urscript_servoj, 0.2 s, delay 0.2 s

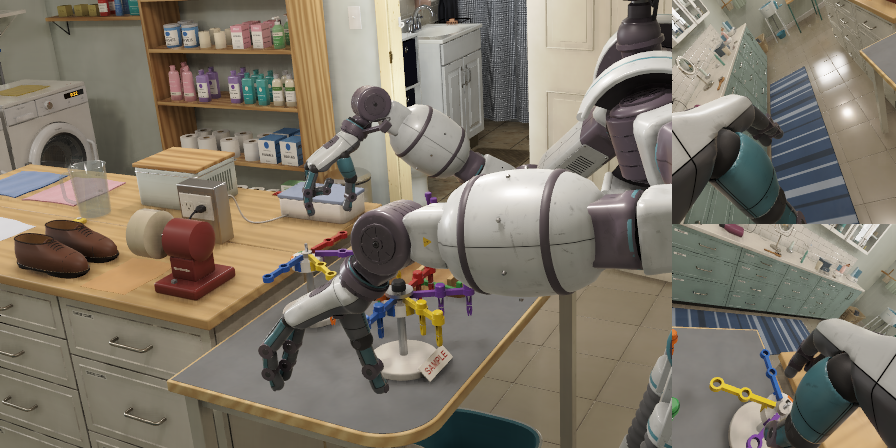R joints 46 28 -14 104 52 -90 -7, 716 -195 287, 1 9 -100, 80 59 6, 40, tips 21 19 153, 22 104 155, 8 54 93. L joints 84 113 -80 123 84 -46 14, 424 602 334, 0 0 -100, -100 0 0, 119, tips 21 14 152, 30 -130 154, 6 -130 154. Torso joints 554. Base. Camera 2 1582 952, 35 -87 -35, -94 -33 -9
servoj([0.8040, 0.4846, -0.2438, 1.8101, 0.9020, -1.5653, -0.1259]) # right
rq_move(168) # right
set_thumb([0.021, 0.019, 0.153]) # right
set_index([0.022, 0.104, 0.155]) # right
set_middle([0.008, 0.054, 0.093]) # right
servoj([1.4635, 1.9706, -1.4012, 2.1464, 1.4601, -0.8010, 0.2529]) # left
rq_move(0) # left
set_thumb([0.021, 0.014, 0.152]) # left
set_index([0.030, -0.130, 0.154]) # left
set_middle([0.006, -0.130, 0.154]) # left
set_torso([0.554])
set_base([0.000, 0.000, 0.0000])

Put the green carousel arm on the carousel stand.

servoj([0.4683, 0.7235, -0.1277, 2.0687, 0.9469, -1.2708, 0.2600]) # right
rq_move(213) # right
set_thumb([0.021, 0.032, 0.153]) # right
set_index([0.023, 0.086, 0.155]) # right
servoj([1.4632, 1.9701, -1.4010, 2.1457, 1.4593, -0.8020, 0.2531]) # left
set_base([0.000, 0.000, 0.0005])
